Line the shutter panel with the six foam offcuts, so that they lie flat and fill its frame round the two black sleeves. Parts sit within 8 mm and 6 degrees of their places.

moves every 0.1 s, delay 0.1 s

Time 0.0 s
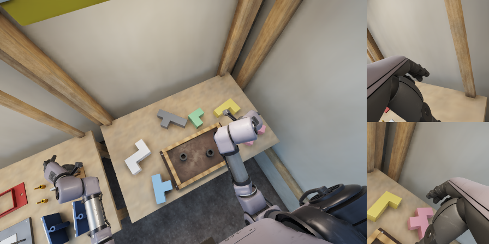C569 R562666311494599515583496556096t515488623i526605624m505606625r484606622l460602603e563654218 L361692270479589540592532478096t515512623i526395624m505394625r484394622l460398603e441653180

hold
B499500503
B495498512
B489496525
B483494539
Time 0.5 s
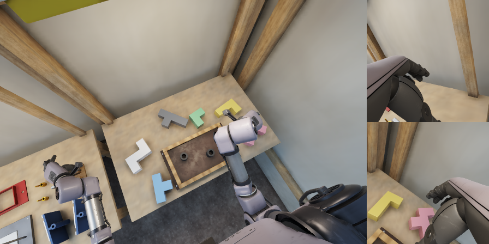C569 R565663310494599515582496557096t515488623i526605624m505606625r484606622l460602603e567651216 L364689266478589540593532479096t515512623i526395624m505394625r484394622l460398603e446650176

B478492551
B474490561
B471488568
B469487574
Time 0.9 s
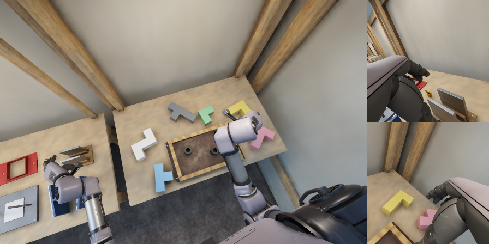C569 R560665310494599515580496560096t515488623i526605624m505606625r484606622l460602603e567653217 L362690258477589539593532483096t515512623i526395624m505394625r484394622l460398603e447652172

B467486579
B466486582
B467486580
B467486579
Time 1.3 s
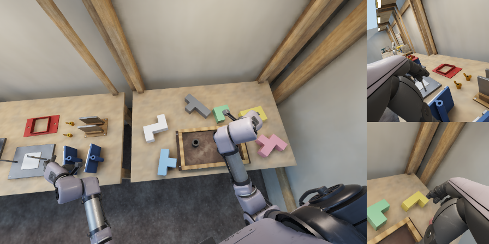C568 R561664316494599515579496561096t515488623i526605624m505606625r484606622l460602603e568651223 L363689262477589539593532483096t515512623i526395624m505394625r484394622l460398603e449650177

B470487573
B473489566
B476491558
B480493547
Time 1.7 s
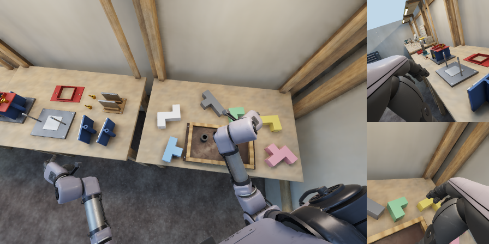C569 R562661313494599515580496559096t515488623i526605624m505606625r484606622l460602603e567648220 L362686264478589540593532482096t515512623i526395624m505394625r484394622l460398603e447647176

B485495535
B491496522
hold
hold
